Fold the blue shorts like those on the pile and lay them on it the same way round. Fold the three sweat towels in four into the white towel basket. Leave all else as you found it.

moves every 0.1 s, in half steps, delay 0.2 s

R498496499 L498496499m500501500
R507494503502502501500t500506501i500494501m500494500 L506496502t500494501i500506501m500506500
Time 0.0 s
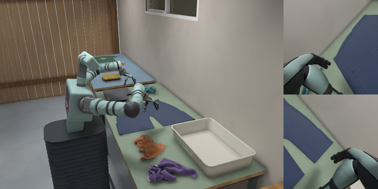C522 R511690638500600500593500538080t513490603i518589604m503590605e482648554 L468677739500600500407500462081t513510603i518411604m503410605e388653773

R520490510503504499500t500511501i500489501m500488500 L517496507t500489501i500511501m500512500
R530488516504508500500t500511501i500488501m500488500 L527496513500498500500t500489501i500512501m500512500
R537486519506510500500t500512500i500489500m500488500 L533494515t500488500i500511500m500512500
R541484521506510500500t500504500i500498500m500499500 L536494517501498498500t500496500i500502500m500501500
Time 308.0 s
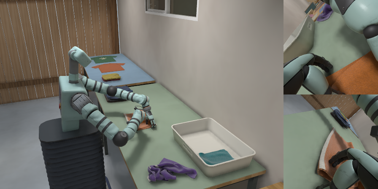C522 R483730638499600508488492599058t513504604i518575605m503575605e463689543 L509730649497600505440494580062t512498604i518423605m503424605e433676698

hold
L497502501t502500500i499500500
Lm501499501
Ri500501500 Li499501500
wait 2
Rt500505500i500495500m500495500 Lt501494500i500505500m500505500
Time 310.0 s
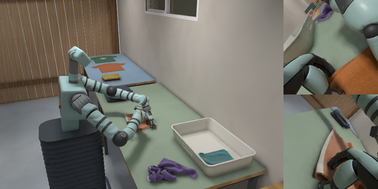C522 R483730638499600508488491599038t513515604i518565605m503565605e463690543 L509730649497600505440494580041t513492604i518438605m504439605e433676697

Rt500504500i500495500m500495500 Li500505500m500505500
Rt500504500i500494500m500495500 Li500505500m500505500
Rt500504500m500495500 Li500506500m500505500
R498504499t500504500i500494500m500495500 Li500506500m500505500
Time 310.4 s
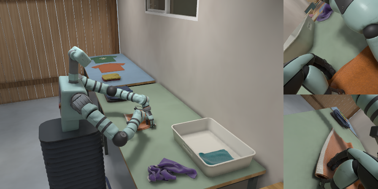C522 R483730638499600509488491599031t513519604i518562606m503562605e463690543 L509730649496600505440494580036t513492604i518443606m504445605e433676697

Rt500504500i500493500m500495500 L498504504i500506500m500505500
Rt500504500i500493500m500494500 Li500506500m500505500
R499504497t500504500i500492499 L497502501i500507500m500505500
Rt500504500i500497499m501494499 Li500507500m500506500
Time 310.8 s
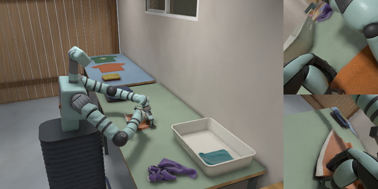C522 R483729638499600509488491599024t513523604i517559606m503560606e463690543 L509730649496600505440494580030t513492604i518449606m504450605e433676697

Rt500504500m501493499 Li500507499m500506500
Rt500504500m500496499 L498504504i500508498m500506500
Rt500504500m500499500 Li500507498m500506500
Rt500505500 L497502501t499490500m500502498
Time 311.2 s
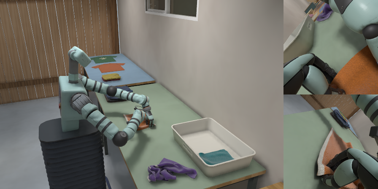C522 R483729638499600509488491599017t513527605i517556606m503557606e463690543 L509730649496600505440494580024t514492604i518456606m504456606e433676697

Rt500505500 L497502501t500478497i498511495m500505496
Rt500505500 Lt501466492i497517491m501509494
Rt500505500 Lt502464490i497518489m501510495
Rt500505500 Li497517490m501509497
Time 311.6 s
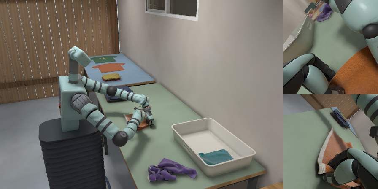C522 R483729638499600509488491599013t513532605i517557606m503557606e463690543 L509730649496600505440494580011t514486604i518463604m503462603e433676697

Rt500506500 Lt502469490
Rt500507500 Lt502468489
Rt501508497i500494499m501496499 Lt502467488
R498504499t502520491i500485496m501490497 L499502502
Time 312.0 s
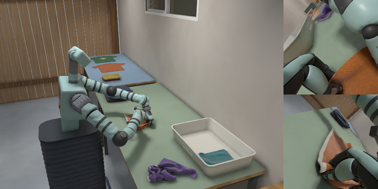C522 R483729638499600509488491599009t512536605i517557606m503557606e463690543 L509730649496600505440494580005t514482604i517464603m504465604e433676697

Rt504529484i500478492m501487495
Rt504531483i500477491m500487495 Lm501508495
Lt502467487
hold
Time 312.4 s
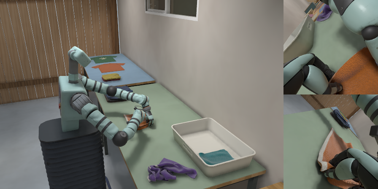C522 R484729638499600508488491599003t513539605i518555605m504555605e463690544 L509730649496600505440494580005t514481604i517464603m504465604e433676698

Ri495481492
hold
Rm501488496
Rt504530483i497480492
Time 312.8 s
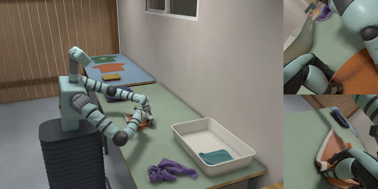C522 R484729638499600508488491599003t513539605i521554605m503555605e463690544 L509730649496600505440494580004t514481604i517464603m504465604e433676698

hold
hold
hold
R499494502 L498492506
